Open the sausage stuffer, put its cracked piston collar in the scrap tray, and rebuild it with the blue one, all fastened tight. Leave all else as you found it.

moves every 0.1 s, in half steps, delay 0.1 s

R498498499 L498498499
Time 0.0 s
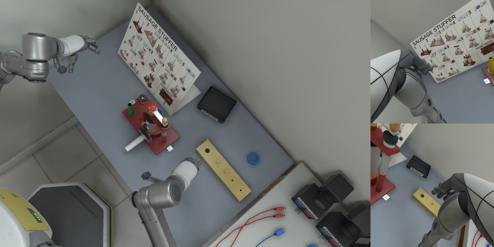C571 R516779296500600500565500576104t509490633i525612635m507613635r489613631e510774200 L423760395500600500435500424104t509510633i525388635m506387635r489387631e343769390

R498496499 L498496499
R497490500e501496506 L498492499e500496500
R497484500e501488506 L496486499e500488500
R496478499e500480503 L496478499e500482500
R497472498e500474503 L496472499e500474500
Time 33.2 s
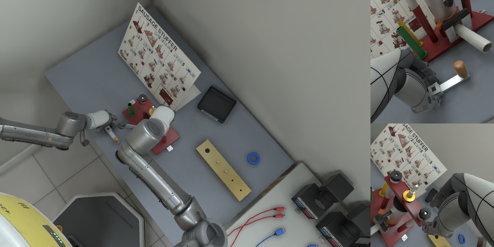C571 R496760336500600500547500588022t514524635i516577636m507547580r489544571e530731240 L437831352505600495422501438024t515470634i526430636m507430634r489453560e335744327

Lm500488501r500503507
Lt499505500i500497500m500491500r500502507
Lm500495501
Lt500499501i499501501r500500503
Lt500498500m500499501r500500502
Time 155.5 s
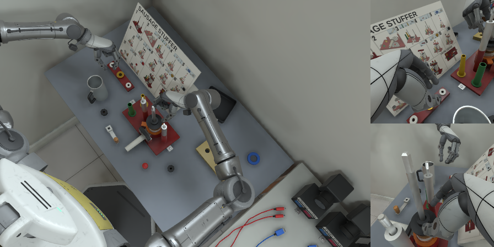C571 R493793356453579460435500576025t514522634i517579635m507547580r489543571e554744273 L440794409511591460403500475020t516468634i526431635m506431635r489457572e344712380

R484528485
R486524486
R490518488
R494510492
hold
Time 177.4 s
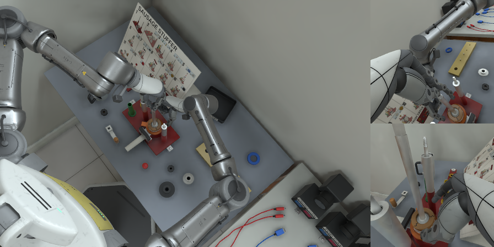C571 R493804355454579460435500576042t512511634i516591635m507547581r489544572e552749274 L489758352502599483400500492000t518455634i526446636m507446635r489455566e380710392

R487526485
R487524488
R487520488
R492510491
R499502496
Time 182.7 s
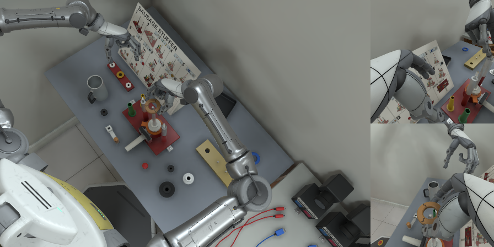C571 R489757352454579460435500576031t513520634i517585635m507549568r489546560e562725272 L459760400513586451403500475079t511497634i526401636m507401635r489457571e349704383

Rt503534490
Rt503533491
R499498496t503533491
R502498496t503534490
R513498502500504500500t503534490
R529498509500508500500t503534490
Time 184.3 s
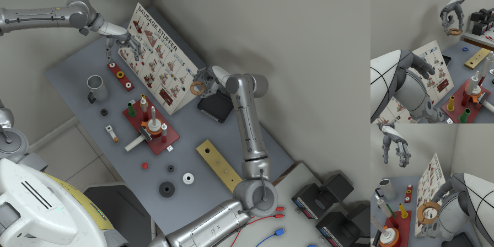C571 R532760373447583483472501596031t514520634i517585635m507549568r489546560e564721269 L459760399513587452403500475079t511497634i526401636m507401635r489457571e349703383

R559582523502530493500t503533490
R550590518502528493500t503533490
R540598513502528493500t503533491
R533600511502528493500t503533491e489542499
R530604511502528493500t503533491
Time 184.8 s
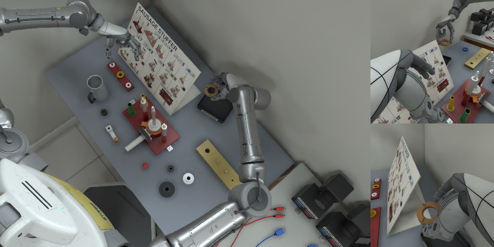C571 R547784379449586498497501600031t514520634i517585635m507549568r489546560e563731268 L459760399513587452403500475079t511497634i526401636m507401635r489457571e349703383

R530602511502526493500t503534491
R529604509502526493500t503534491
R528600511502526493500t503533491
R522590507500522494500t503534491
R515574505500516494500t503534490e470532523
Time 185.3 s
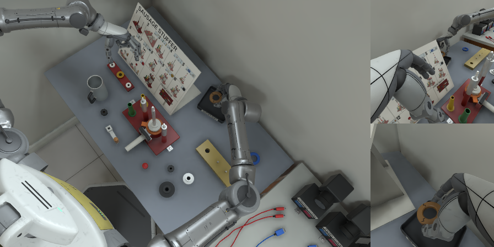C571 R555811383454588509521501598031t513519634i517585635m507549568r489546560e558743269 L459760400513587452403500475079t511497634i526401636m507401635r489457571e349703383

R507564502500510497500t503534490
R503554500t503534491
R500546497t503534491
R497538497t503534491
R497528497t503534491
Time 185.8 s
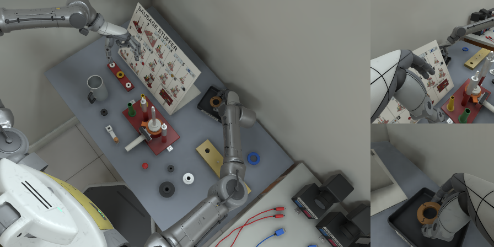C571 R557826385455589512526501596031t513520634i517585635m507549568r489546560e551751274 L459760400513587451403500475079t511497634i526401636m507401635r489457571e349703383

R499516496t502526494i502474495
R499506496t501509499i501491499
R499500496t500499500i500501500
hold
Rt500499500
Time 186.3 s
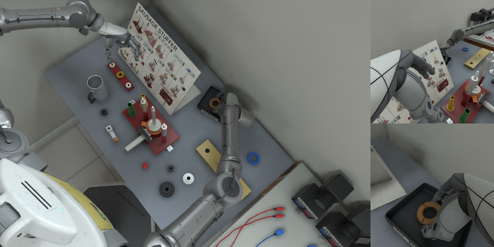C571 R557830385456589512526500596033t513518634i517587635m507549568r489546560e547753276 L459760399513587451403500475079t511497634i526401636m507401635r489457571e349703383

Rt500499500i500499500
Rt499497500i500502500
Rt499491500i500506500m500499504r500499503
Rt498490500i500507500m500499506r500498506
Rt499490500i500504500m500500506r500498508
Ri500499500m500500507r500498507
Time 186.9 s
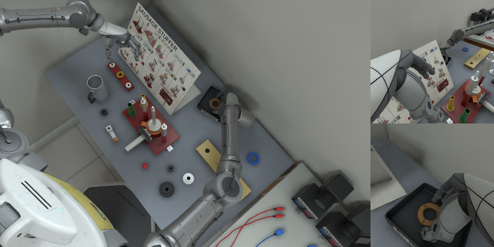C571 R557830385456589512526501596041t512513634i516593635m507548571r489545563e547753276 L459760399513587451403500475079t511497634i526401636m507401635r489457571e349703383

Ri500497500m500500506r500499505
R499496496i500497500m500499505
R499494496502500499500t500499500i500498500r500500502
R499492496
Rt501503500m500500501
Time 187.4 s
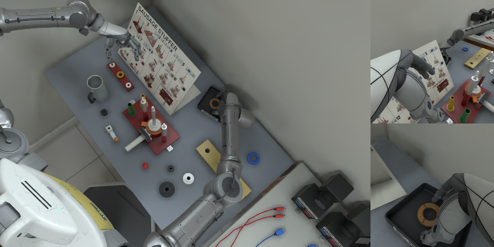C571 R557830385456589512526500596045t512507634i516591635m507547579r489543571e548753276 L459760400513587451403500475079t511497634i526401636m507401635r489457571e349703383

Rt501504500
hold
hold
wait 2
R496494495
R495494494
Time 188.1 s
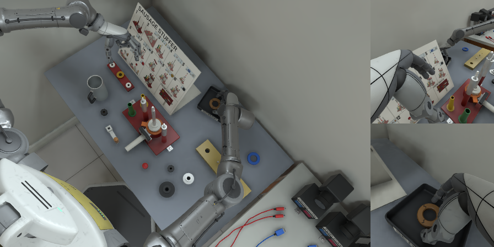C571 R557829385456589512526500596041t512511634i516591635m507547580r489543571e548753275 L459760400513587451403500475079t511497634i526401636m507401635r489457571e349703383

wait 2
R499496496
hold
R499492496 L500494497
R497482497e494482508 L500484497e505488503
R499466496e492466509 L499468496e505472503
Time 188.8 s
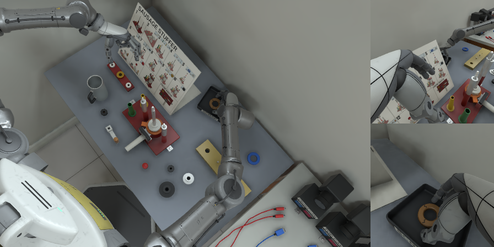C571 R557828384456589512526500596041t512511634i516591635m507547580r489543571e549753275 L459760400513587451403500475079t511497634i526401636m507401635r489457571e349703383

R499450496e494456508 L499452496e505460503
R498442494e500454503 L499444496e505458503
R496444495e500454503 L500446497e505460503
R499454496e494458508 L500454497e505462503
R500456497e492460509 L500458497e505464503
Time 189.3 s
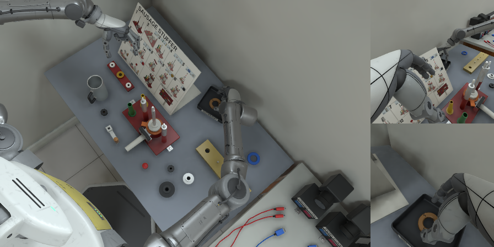C571 R557817384456589512526500596041t512511634i516591635m507547580r489543571e550741274 L459748399513587452403500475079t511497634i526401636m507401635r489457571e349693382

R499458496e492462509 L500460497e505466503
R499456496e494460508 L500456497e505464503
R499458496e492460509 L502458496e505464503
R499462496e488464510 L499464496e507468505
R499476496e483476514 L499478496e507476505
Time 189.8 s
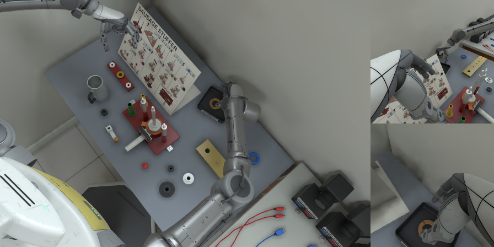C571 R557806384456589512526500596041t512511634i516591635m507547580r489543571e550730274 L459738400513587452403500475079t511497634i526401636m507401635r489457571e349682382

Re486490512 L500492497
hold
hold
hold
hold
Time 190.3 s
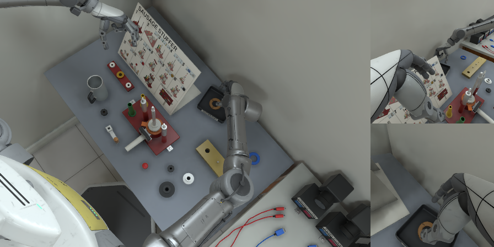C571 R557804385456589512526500596041t512511634i516591635m507547580r489543571e549727275 L459736400512586451403500475079t511497634i526401636m507401635r489457571e349678383

R504500480501508502500t500499500i500501500
R514504464501516502500
R527512443503524503500
R534516429505532506500
R535518421506536508500
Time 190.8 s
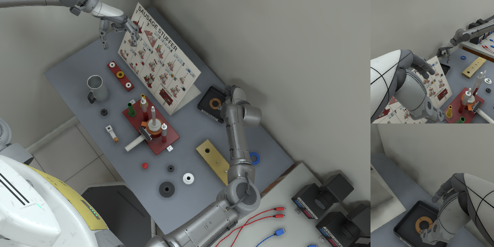C571 R561805379457589517536500593042t512511634i516591635m507547580r489543571e555728265 L459735400513586451403500475079t511497634i526401636m507401635r489457571e349678383

R532518417508536506500
R534520416507538505500
R536522419505538506500
R539522419506538508500
R539522419508540506500
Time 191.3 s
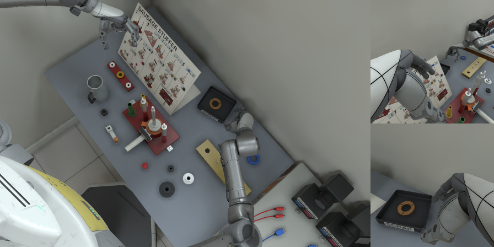C571 R570810359461585535565498576043t512510634i516591635m507547580r489543571e556744238 L459735399513587451403500475079t511497634i526401636m507401635r489457571e349678383

R541522418507540505500
R539522417507538505500
R538524418505538506500
R539524419505540506500
R538522421505540506500e441542458
